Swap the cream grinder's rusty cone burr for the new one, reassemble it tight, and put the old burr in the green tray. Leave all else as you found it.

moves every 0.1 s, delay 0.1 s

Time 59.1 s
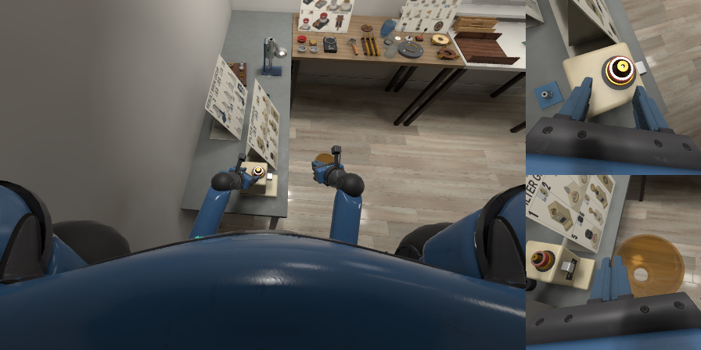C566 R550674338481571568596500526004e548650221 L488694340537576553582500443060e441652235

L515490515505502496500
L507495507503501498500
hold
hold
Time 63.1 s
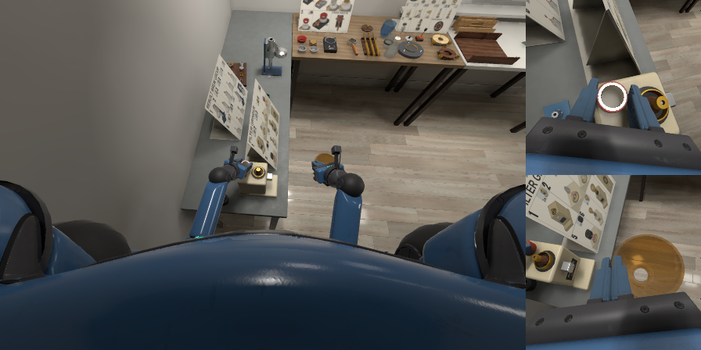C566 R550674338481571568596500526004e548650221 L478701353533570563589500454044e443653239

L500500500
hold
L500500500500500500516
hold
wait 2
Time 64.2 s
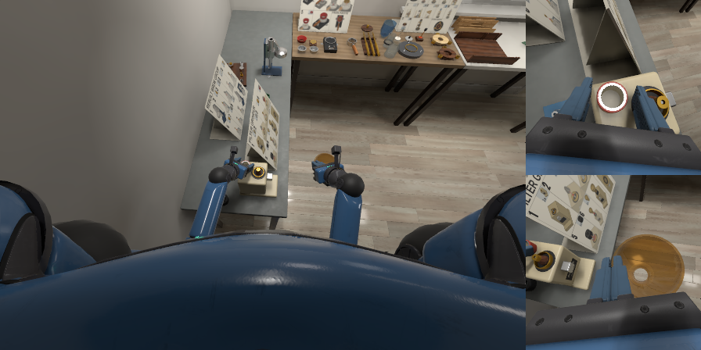C566 R550674338481571568596500526004e548650221 L478699354533570563589500454060e443653239

L501488498495506505500
L503491497492509508500
L504493496491511510500
L506494496490511510500
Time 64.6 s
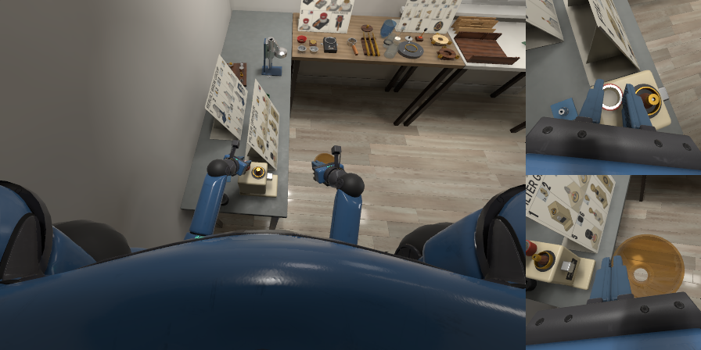C566 R550674338481571568596500526004e548650222 L479693353531579553583504445027e444653245

L507496495490512509500
L507497494491512509500
L508499494491512510500
L509500494491512510500
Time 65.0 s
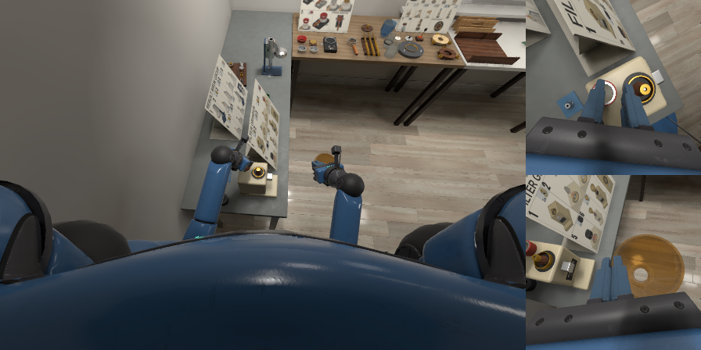C566 R550674338481571568596500526004e548650221 L482692350527590535571506430027e447652254

L509501494491513510500
L510502494491513510500
L510503494491512510500
L510503493492512510500
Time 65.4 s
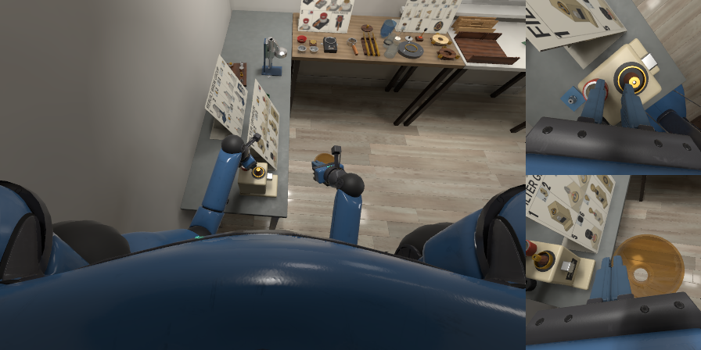C566 R550674338481571568596500526004e548650221 L486693348519596520557506418027e450651262

L510503493492513509500
L510504494492512509500
L510504495493511509500
L507503496495508506500
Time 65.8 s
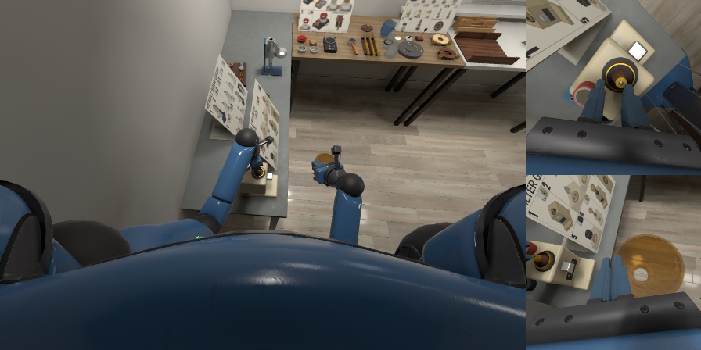C566 R550674338481571568596500526004e548650221 L490694345507600505540502408027e455649269

L504502497497505504500
hold
hold
hold
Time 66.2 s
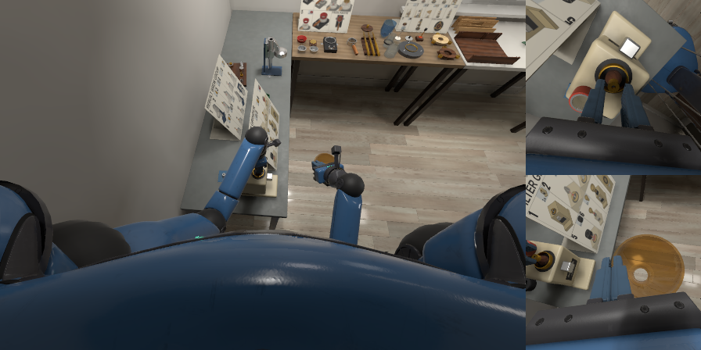C566 R550674338481571568596500526004e548650221 L492695344500600500532500405027e458647272

L500500500
L500500500500504500500
L500501500500522500500
L500501500500541500500
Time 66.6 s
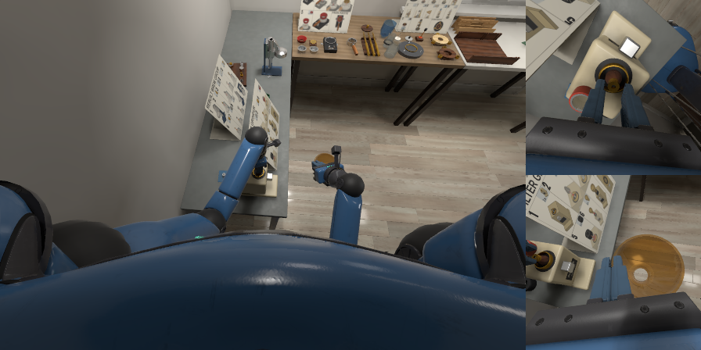C566 R550674338481571568596500526004e548650221 L492695344500600500525500403027e458647273

L500501500500549500500
L500501500500551500500
L500501500500551500500
L500501499500551500500
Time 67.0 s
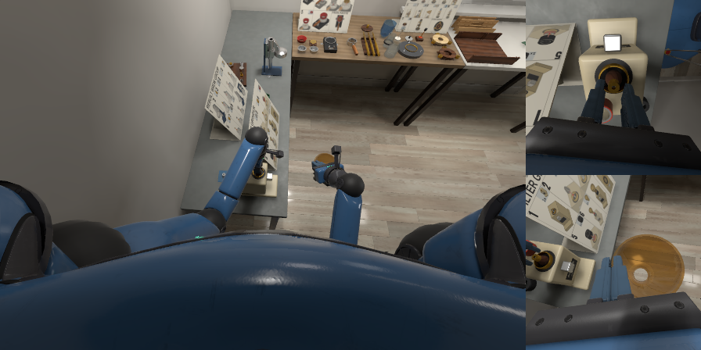C566 R550674338481571568596500526004e548650221 L492696344500600500453500412027e458647273

L500501499500552500500
L500502500500552500500
L500502500500551500500
L500501500500551500500
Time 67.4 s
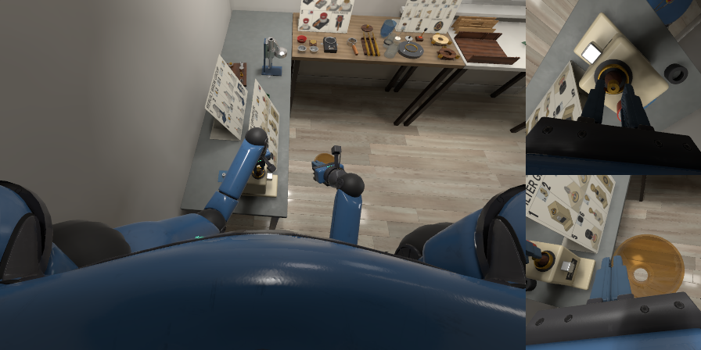C566 R550674338481571568596500526004e548650221 L492697344500600500404500472027e458647272

L500501500500551500500
L500501500500551500500
L500501500500551500500
L500501500500551500500
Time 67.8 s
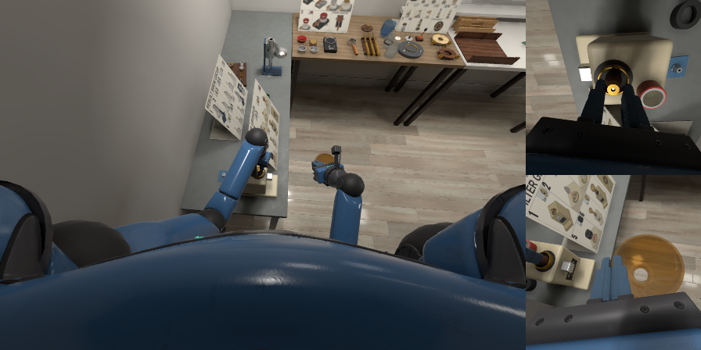C566 R550674338481571568596500526004e548650221 L492697344500600500408500539027e458647272

L500501500500551500500
L500502500500547500500
L500505500501529500500
L500507499501510500500
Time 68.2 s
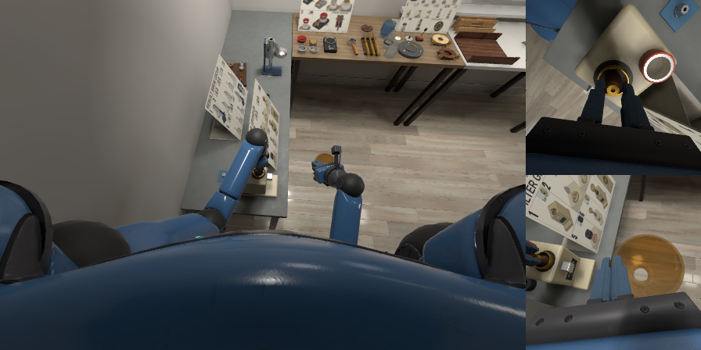C566 R550674338481571568596500526004e548650221 L492698344500600499460501592027e458647273

hold
L500501500
L500500500500500500482
hold
hold
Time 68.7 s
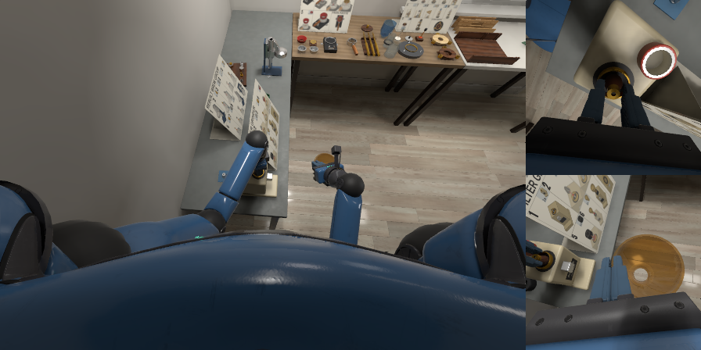C566 R550674338481571568596500526004e548650221 L492700344500600500469500595027e458647272

hold
hold
hold
hold
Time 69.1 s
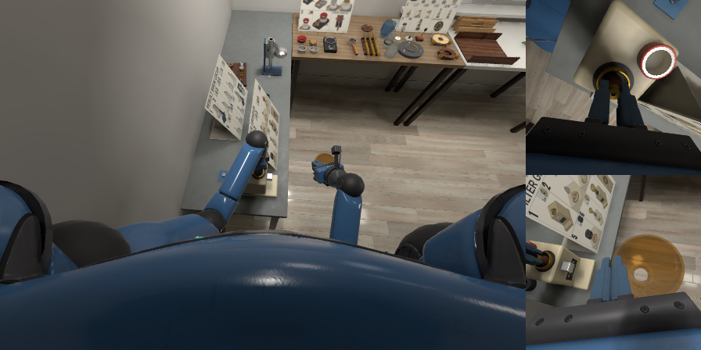C566 R550674338481571568596500526004e548650221 L492700344500600500469500595016e458647272

hold
L500499500500477500500
L500498500500454500500
L500498500500447500500
L500497500500447500500
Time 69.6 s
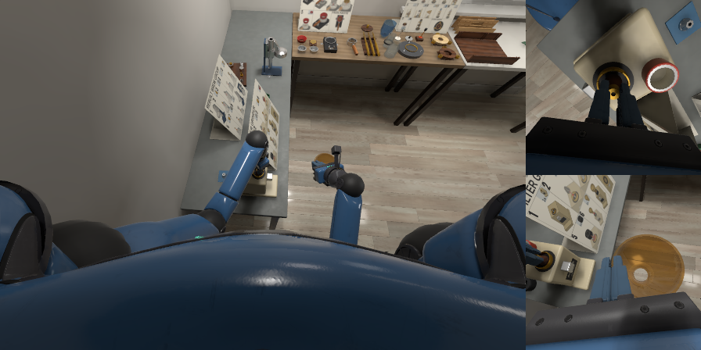C566 R550674338481571568596500526004e548650221 L492700344500600500431500572016e458647272

L500497500500447500500
L500497500500447500500
L500497500500446500500
L500497500500446500500
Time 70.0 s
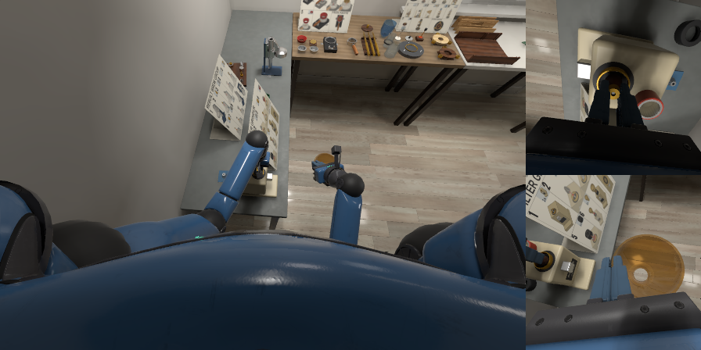C566 R550674338481571568596500526004e548650221 L492700344500600500401500488016e458647272

L500497500500447500500
L500497500500447500500
L500497500500446500500
L500497500500446500500
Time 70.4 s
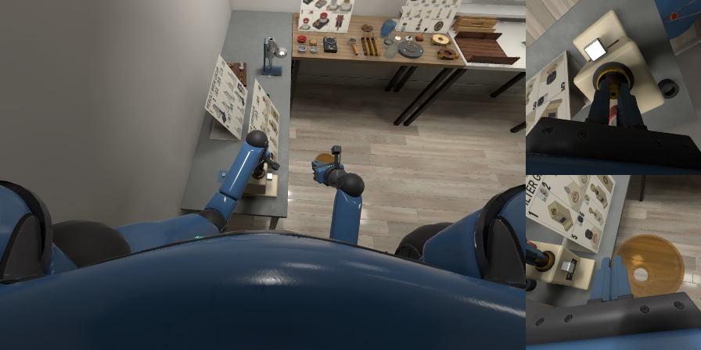C566 R550674338481571568596500526004e548650221 L492700344500600500441500419016e458647272

L500497500500447500500
L500497500500447500500
L500497500500446500500
L500497500500446500500
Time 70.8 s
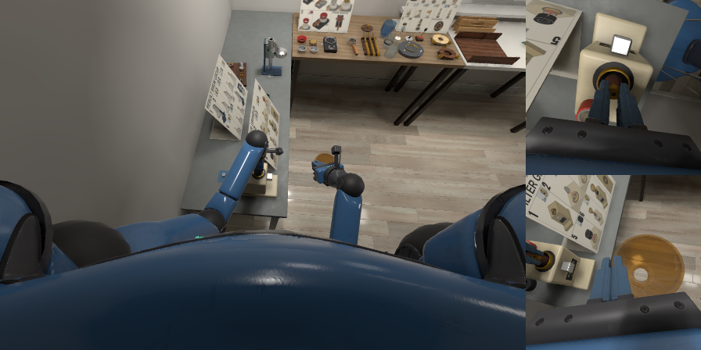C566 R550674338481571568596500526004e548650221 L492700344500600500508500400016e458647272

L500497500500447500500
L500497500500450500500
L500497500500469500500
hold
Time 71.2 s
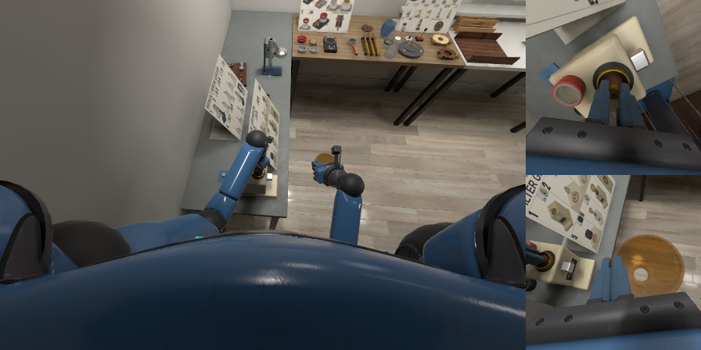C566 R550674338481571568596500526004e548650221 L492700344500600500576500435016e458647272

hold
L500497500500500500500
L500497500500500500511
hold
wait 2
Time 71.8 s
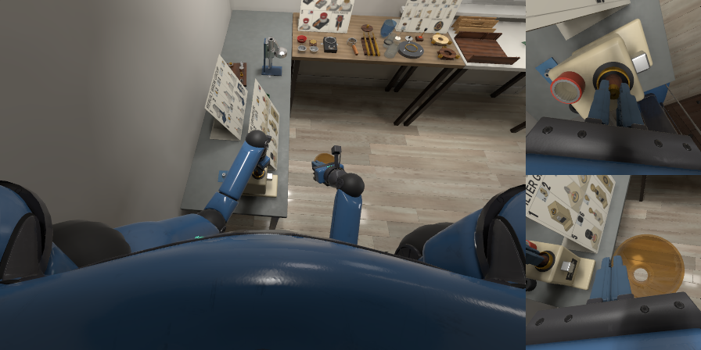C566 R550674338481571568596500526004e548650221 L493700344500600500577500436018e458647272

hold
hold
L499501499500503500500
L499500499500521500500
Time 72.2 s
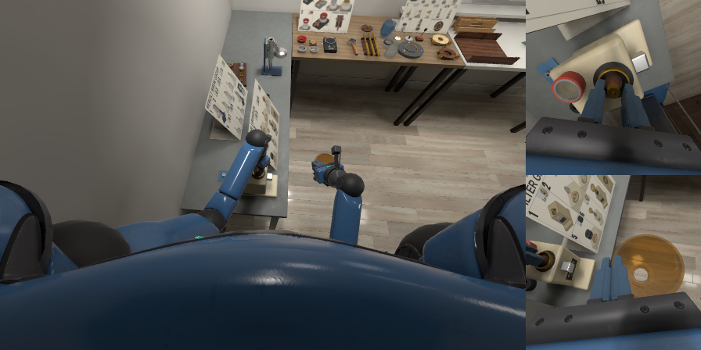C566 R550674338481571568596500526004e548650221 L492699344500600500575500434027e458647272

L500500499500541500500
L500500499500550500500
L500500500500551500500
L500500500500551500500
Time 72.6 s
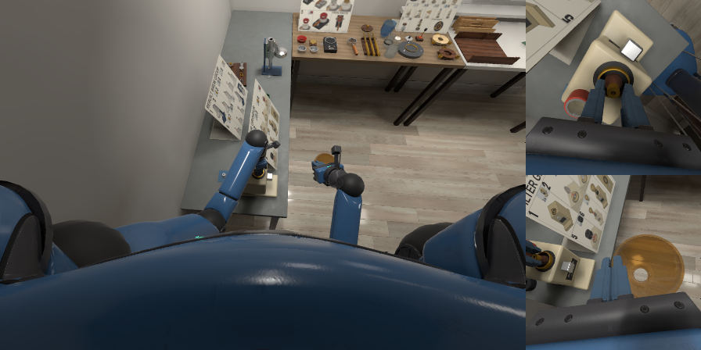C566 R550674338481571568596500526004e548650221 L492699344500600500525500403027e458647272

L500500500500551500500
L500500500500551500500
L500500500500551500500
L500500500500551500500
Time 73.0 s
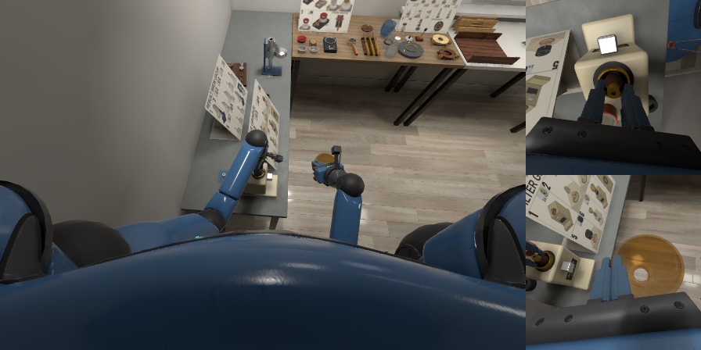C566 R550674338481571568596500526004e548650221 L492700344500600500441500419027e458647272

L500500499500551500500
L500499499500551500500
L500499500500551500500
L500500500500551500500
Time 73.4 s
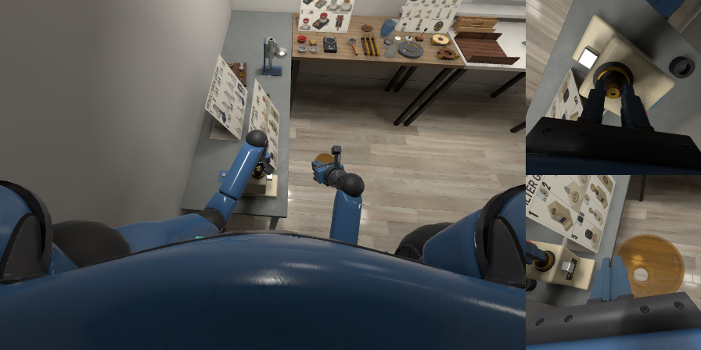C566 R550674338481571568596500526004e548650221 L492700344500600500403500475027e458647272

L500500500500551500500
L500500500500551500500
L500500500500551500500
L500500500500551500500
